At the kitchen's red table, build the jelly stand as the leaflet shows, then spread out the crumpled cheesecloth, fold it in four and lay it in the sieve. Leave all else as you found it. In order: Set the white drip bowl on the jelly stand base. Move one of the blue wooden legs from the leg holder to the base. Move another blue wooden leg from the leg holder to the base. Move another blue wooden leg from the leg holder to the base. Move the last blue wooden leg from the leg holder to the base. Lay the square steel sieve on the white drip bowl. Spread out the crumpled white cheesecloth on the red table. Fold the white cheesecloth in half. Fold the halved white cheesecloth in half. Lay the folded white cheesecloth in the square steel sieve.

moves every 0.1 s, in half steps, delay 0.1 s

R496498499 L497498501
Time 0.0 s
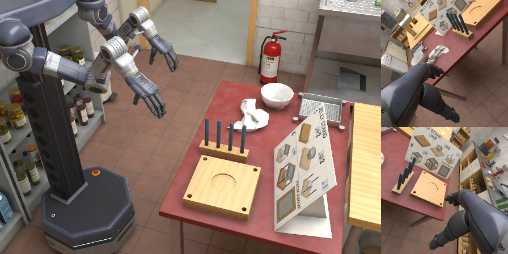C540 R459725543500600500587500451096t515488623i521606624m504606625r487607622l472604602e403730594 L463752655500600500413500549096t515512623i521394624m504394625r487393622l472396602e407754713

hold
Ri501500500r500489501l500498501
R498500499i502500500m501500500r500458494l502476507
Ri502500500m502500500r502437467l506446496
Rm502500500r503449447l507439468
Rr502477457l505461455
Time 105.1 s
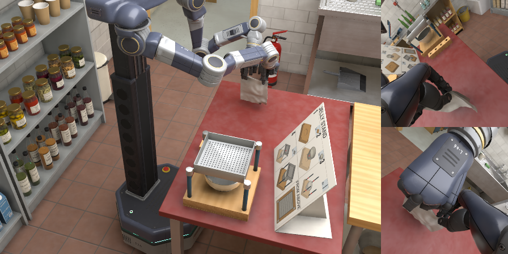C540 R579763646500600500532500595000t515538625i525548625m506550625r490543556l478541551e514703571 L558763653500600500532500595000t515469624i523455624m506454625r490457556l478458551e509752696

R491522482505500496500 L491524482506498499500e493496522
R478550444508500496500 L480550445507500497500e480504501
R473562423508500498500 L473562426507500497500e475510483
R470568419508500498500 L472566420508500498500
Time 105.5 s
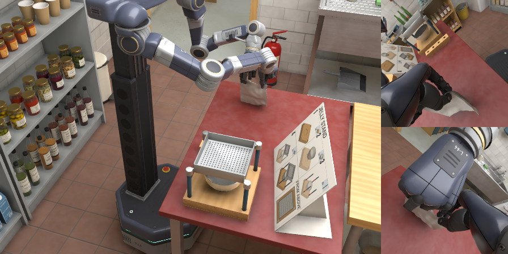C540 R576772637502600504532495595000t515538625i525548625m506550625r490543556l478541551e509710562 L555772644501600505532495595000t515469624i523455624m506454625r490457556l478458551e506753697

R471570422509500497500 L471568422508500496500
R473568426508500496500 L471568425508500496500
R472568428507498497500 L471566425508500496500
R474562429506498499500e455536477 L474562429505500496500
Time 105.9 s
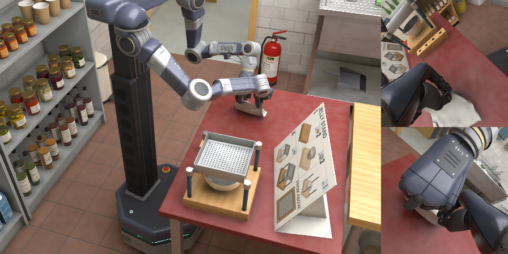C540 R570787621504599511531488594000t515538625i525548625m506550625r490543556l478541551e497723553 L549788628503599512532488594000t515469624i523455624m506454625r490457556l478458551e502755691

R476552433504500501500e462526481 L476552435502500497500
R481540443e470518487 L480538445501500498500
R484526460500500500500e480512491 L484526460
R490514476e487506494 L491514477
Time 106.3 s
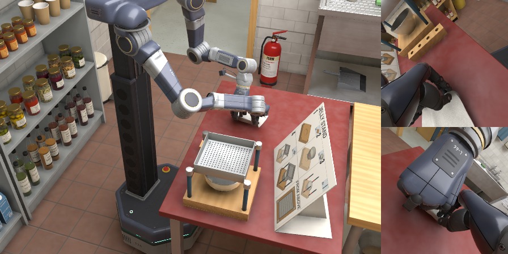C540 R566797608505599513531486594000t515538625i525548625m506550625r490543556l478541551e490728550 L545797615504599514532486594000t515469624i523455624m506454625r490457556l478458551e506754690

R494506491e497502498 L496504492
Re502498501
hold
hold
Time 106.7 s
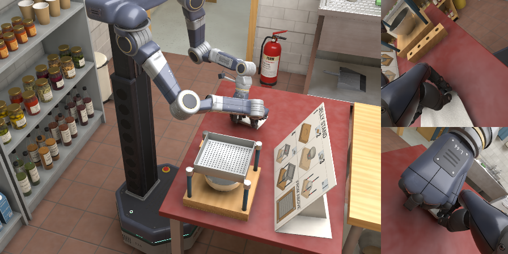C540 R566797607505599513531486594000t515538625i525548625m506550625r490543556l478541551e490728549 L545798614504599513532486594000t515469624i523455624m506454625r490457556l478458551e506754690

hold
R497496501t501515495 L497498501
R497494501t501506497i499501500m500502499r500499502l500499501 L497496501t501495499i500495502m500496500r500501502l500501501
R498494499t500491499i502516502m500516500r500499503l501498506 L497494501t501506500i502481503m500485501r500502506l501503503
R497492501t500479500i500525501m500526500r500498508l501498505 L497492501t500514501i502472502m500474501r500503507l501502507
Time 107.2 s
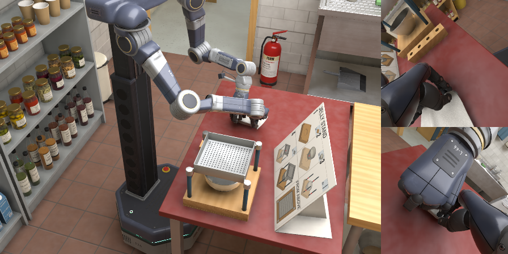C540 R566797607505599513531487594000t515538625i525550625m506551625r490543557l478541551e490728549 L545797614504599513532486594001t515468624i524453625m506452625r490458557l478459552e506754690

R497484501t500477500i499524500r500498507 L499484502i501476501m500473501r500501507
R497478501t500485500i498515499m500514500l500500502 L497478501t500510500i499486499m500482499l500500504
R498470496494500501500i499507499m500505500r500499503l500500502 L497470498493500503500i499492499m500492499r500500502
R496468492488500504500t500499500 L496466495488500504500i499496499r500500502l500500502
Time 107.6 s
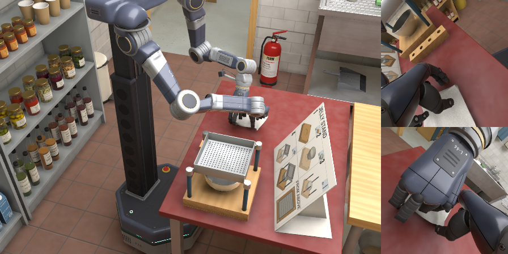C540 R566793607504599512531487594044t515517624i524576626m506577625r490540565l478539557e490726547 L544794614504599512532487594043t515483624i524426626m506424625r490460565l479461558e507754690

R494472491482500505500l500500502 L495474494482500505500
R496480492482500505500 L495482494482500505500
R497490493489500505500 L495490497491500503500
Rl501500501
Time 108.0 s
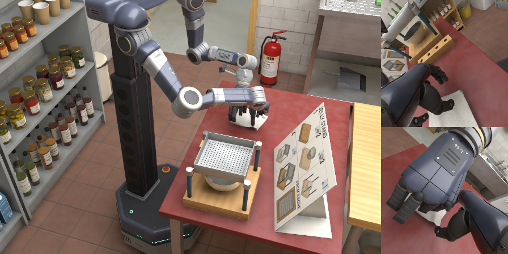C540 R565788604502600501531498595046t515516624i524577625m506577625r490540566l478539559e492721545 L544789612501600501532499595046t515484624i524423625m506422625r490460566l479461560e504754689

hold
hold
hold
hold
L496500502
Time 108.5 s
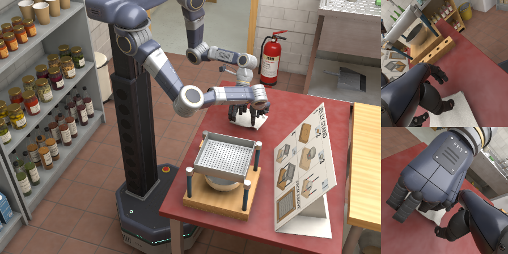C540 R565788604500600500531500595046t515516624i524577625m506577625r490540566l479539560e493721545 L544788612500600500532499595046t515484624i524423625m506422625r490460566l479461560e504754689

hold
R497498501
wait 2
R496526502500510500500t500504500i500496500m500496500e496506502 L499528509500510500500t500495500i500504500m500504500
R496550502500520500500t500505500i500495500m500495500 L501552516499518502500i500505500m500505500
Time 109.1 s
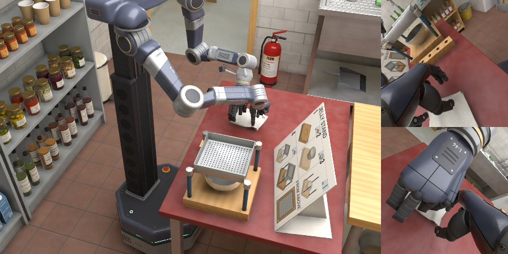C540 R565789604500600500532500595046t515516624i524577625m506577625r490540566l479539560e492721545 L544789612501600500533500594046t515484624i524423625m506423625r490460566l479461560e503755689

R496552499500518500500t500505500i500495500m500495500 L503552514500516500500t500495500i500505500
R497540501498510499500t500504500i500495500m500495500 L502540508498510499500t500496500i500505500m500505500
R498522503t500504500i500495500m500495500 L498522506500506500500t500497500i500505500m500504500
R499506504501502498500t500504500i500495500m500495500 L498506506500502500500t500497500i500505500m500505500
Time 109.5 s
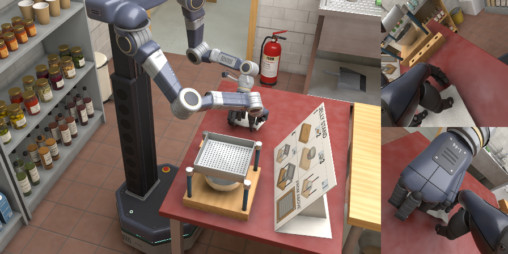C540 R565799604500600499542501591033t515522624i524571625m506570625r490540566l479539560e491725547 L544799615500600500543500590033t515478624i524430625m506429625r490460566l479461560e504754690

R499502504t500504500i500495500m500495500 L500502507t500497500i500505500m500505500
R499502504t500505500i500495500m500495500 L501502506i500505500m500505500
R501500506t500505500i500495500m500495500 L501502506t500498501i500505500m500505500
Rt499505500i500495500m500496500 L500502507t500498501i500505500m500505500
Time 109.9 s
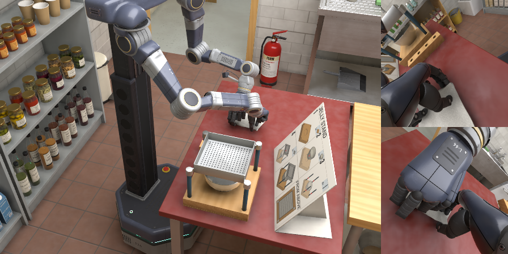C540 R565799606501600500543499590022t516527625i524564625m506564625r490540566l479539560e491725548 L545799616500600500543500590023t515473624i524436625m506435625r490460566l479461560e504754690

R501500503t499505500i500495500m500496500 L500502507t500498501i500505500m500505500
R501500506t500505500i500495500m500496500 L501502506t500497500i500506500m500505500
R501500506t500505500i500495500m500496501 L501504506t500496500i500506500m500505500
R501502506t500506500i500495500m500496501 L501504506t500496500i500506500m500505500
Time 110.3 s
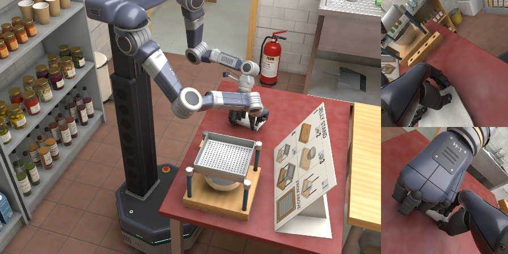C540 R566799607501600500543500590011t515532625i524558626m506559625r490540566l479539560e492725549 L545799617500600500543500590012t515469624i524442626m506440625r490460566l479461560e503754690

R499502504t500506500i500494500m500495500 L501502506i500506500m500505500
R499502502t500507499i500494500m500495500 L501502506t500497500i500507499m500506499
Rt500508499i500494499m500495500 Lt500496501i500507499m500506500
Rt499506499i499493498m500494499 Lm500506500
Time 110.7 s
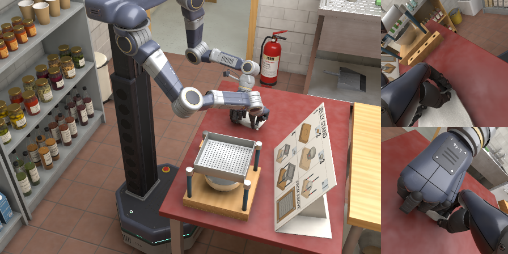C540 R566799607501600500543499590004t516535625i524553626m506555626r490540566l479539560e492725549 L546799618500600500543500590002t515465624i524449626m507446625r490460566l479461560e503754690

Rt500507498i499496499m500497499 Lt500495500m500506500
R498500499t500513496i498495498m500495497r500501498l500500499 L499502502i498504498m499504498
R501486503t500517494i498493497m499493496r500500497l500500497 L501488506t501489497i498505498m499506497r500500499l500500498
R501468506t500517495m499493497l501500497 L502470508t502484495i497507498m499508496r500500497
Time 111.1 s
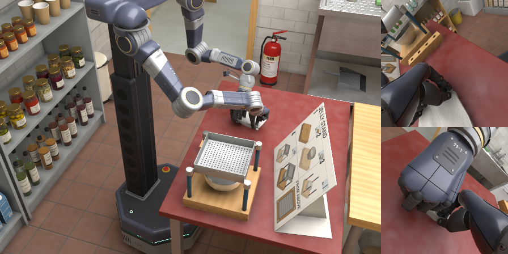C540 R566799607501600500543500590000t516538625i524550625m507552625r490540565l479539559e492725549 L546799618500600500543500590000t514465626i524453625m507448627r490460566l479461560e503754690

R502458508r500500497e511476488 L502460508t502483495m499508496l501500497
R500462507t501514495i497493498r500500497l501501498 L499462509r500500497
R499476504l500500498 L497476505t502484495i498507497r500500497l501499497
Rr500500497l500500498
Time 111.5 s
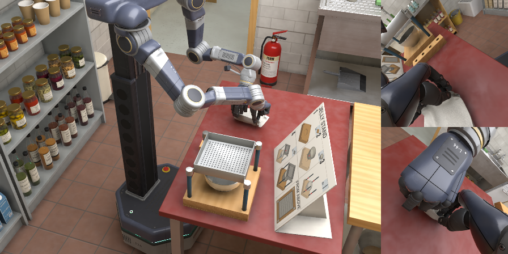C540 R567791609501600500543500590000t515539625i525550626m506551625r490540562l479540556e494721546 L547791620500600500543500590000t514464625i524451625m506449626r490460563l479461557e504754691

Rl500500498 Lr500500497l500500498
Rr500501497l500501498 Lr500500497l500500498
Rl500501498 Ll500500498
R497494501r500501498l500501498 L497494501r500499497l500499498
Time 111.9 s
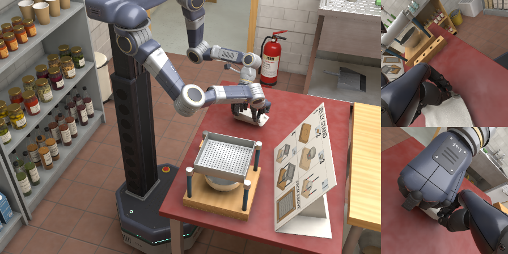C540 R567791609501600500543500590000t515539625i524550626m506551625r490540559l478540553e494721546 L547791619500600500543500590000t514464625i525452625m506449626r491460559l479460554e505754691

R498478503500496500500r500501498 L499478502500496500500l500499498
R500456507500492500500l500501499 L498458503500494500500r499499498
R502432511500490500500r500501499 L498434503500490500500r499499499l500499499
R502412511500488500500r500502499e521458487 L497414501500488500500
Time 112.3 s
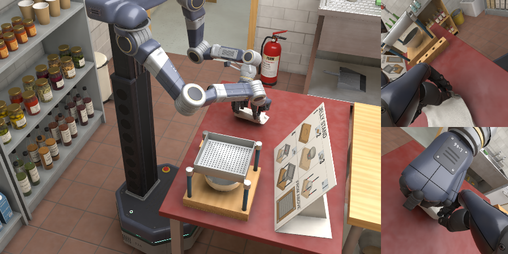C540 R567784610500600500539500592000t515539625i524550626m506551625r490541556l478541551e495717545 L547784620500600500540500592000t514464625i525452625m506449626r490459557l479459552e506754691

R499400502500488500500e518450481 L494402491500488500500r500498499
R493396488500490500500e510448475 L492398480500490500500
R489398470500494500500 L488398465500494500500
R484402455 L481402453
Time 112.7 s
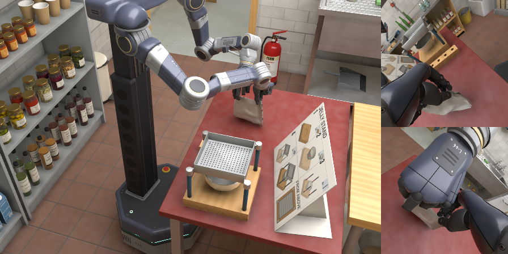C540 R567762609501600500532500595000t515539625i524550626m506551625r490543556l478542551e497706539 L546763617500600500532500595000t514464625i525452625m506449626r490457556l478458551e522749693

R481406446 L480406445500498500500
R479408442e480458462 L480408440e603444459
R478412437e477454463 L478412437
R476418433499498502500 L474418431
